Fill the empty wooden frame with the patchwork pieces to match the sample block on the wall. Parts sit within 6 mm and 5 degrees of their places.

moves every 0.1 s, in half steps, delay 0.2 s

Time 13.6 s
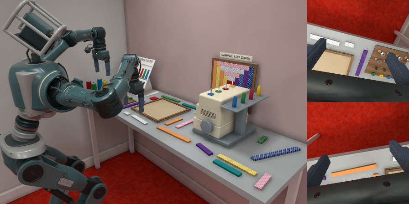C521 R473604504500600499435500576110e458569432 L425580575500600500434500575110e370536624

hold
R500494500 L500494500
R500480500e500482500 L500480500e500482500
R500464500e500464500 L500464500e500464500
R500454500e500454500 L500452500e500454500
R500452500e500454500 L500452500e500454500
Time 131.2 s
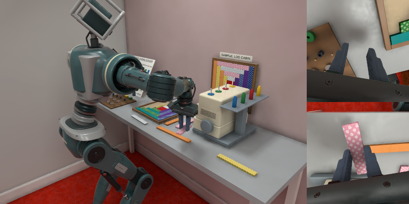C521 R530630500500600500419500559023e503555429 L462631627500600500510500401034e400561665

R471492622500454500500
R473490623500452500500e596548624
R475488624500452500500e583536634
R479488625500454500500
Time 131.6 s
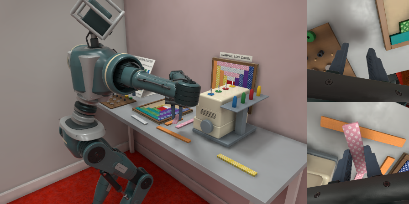C521 R523628529500600499403500524023e531570455 L462631627500600500510500401034e400561665

R481490626502454501500
R484492628503454499500
R487496627501456498500
R493500627500456500500
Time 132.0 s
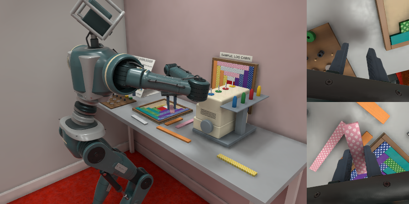C521 R519626557500600500401500490023e542576485 L462631627500600500510500401034e400561665

R497504628502456501500e495500623
R501510628502456501500e485494619
R505518625503460499500
R507528615503466499500
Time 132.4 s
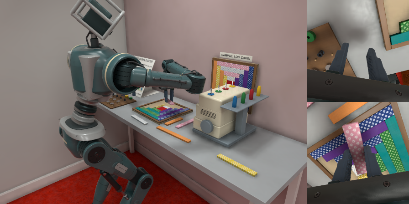C521 R518627584500600499409499458023e542576513 L462631627500600500510500401034e400561665

R509534603503472499500
R509540584500480500500
R508542564500490500500
R505528535503496499500
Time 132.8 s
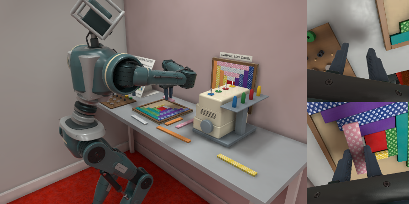C521 R519634606500600499420499440023e535578533 L462631627500600500510500401034e400561665

hold
hold
R503502499
R502504501
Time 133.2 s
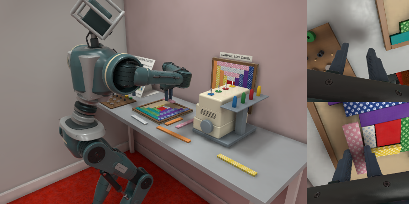C521 R519638610500600500421500438023e533579536 L462631627500600500510500401034e400561665

R505524504499502502500
R505542509
R503542508499502502500
R499528502
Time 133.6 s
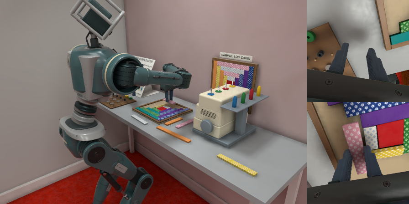C521 R520642611499600500421499439023e531582537 L462631627500600500510500401034e400561665

R501514498
R500508496
R499504487
R500502478
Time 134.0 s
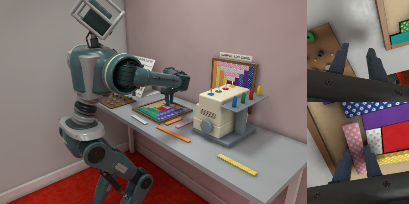C521 R520647611499600500420499439023e531584537 L462631627500600500510500401034e400561665

R501500483
hold
hold
hold
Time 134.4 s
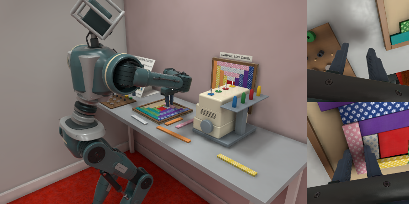C521 R520647609499600500421499439023e532584534 L462631627500600500510500401034e400561665

R502500496498502499511
hold
hold
hold
R498492504
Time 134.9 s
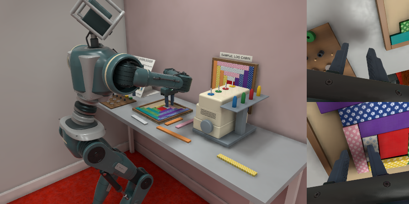C521 R520647608499600500420499440034e532584534 L462631627500600500510500401034e400561665

R498480506502498501500
R498464504502492501500
R500450500500480500500
R502440490500468500500e514462493
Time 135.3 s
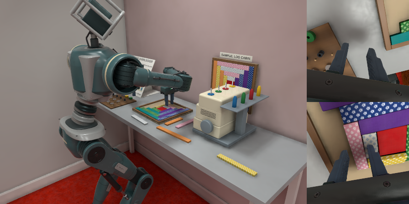C521 R520643609499600500422499438034e533582534 L462631627500600500510500401034e400561665

R504438476500456500500
R507442457498448499500
R509450445498442499500
R514460434498440499500
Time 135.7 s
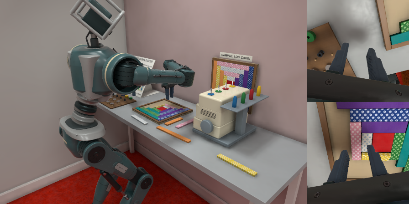C521 R521630604499600500444500417034e537575530 L462631627500600500510500401034e400561665

R516472429500440500500
R519484421500438500500
R521496418498438499500
R520508415497438501500
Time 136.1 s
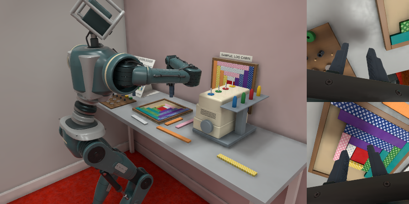C521 R524623589500600501486501401034e542572515 L462631627500600500510500401034e400561665

R520518415497438501500
R519528423500440500500e504500417
R517536438500444500500
R513538458498450499500
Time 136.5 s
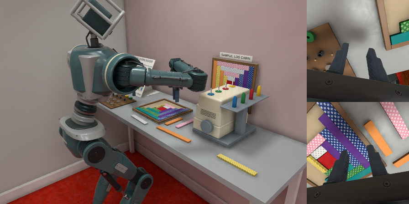C521 R529626571500600500532500405034e544572497 L462631627500600500510500401034e400561665

R508538480498458499500
R505530493500470500500
hold
hold
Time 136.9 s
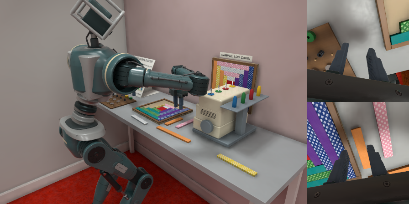C521 R531634565500600500559500420034e543574491 L462631627500600500510500401034e400561665

hold
hold
R487518490
R473538480
R469546476497502501500
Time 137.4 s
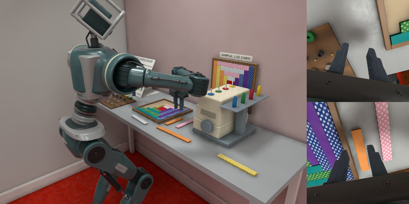C521 R531635565500600501560500420034e543574490 L462631627500600500510500401034e400561665

R470544479
R473544480500502500500
R477542482
R487532490
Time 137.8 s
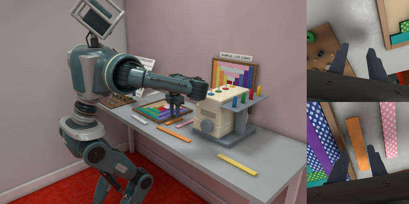C521 R523645560500600499559500420034e542579487 L462631627500600500510500401034e400561665

R494524498
R495526496
hold
hold
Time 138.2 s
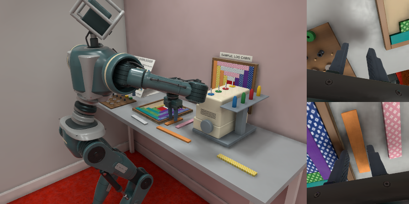C521 R522647559500600501559501419033e542580486 L462631627500600500510500401034e400561665

hold
R495514496
R495504496
R495502496
R494502498
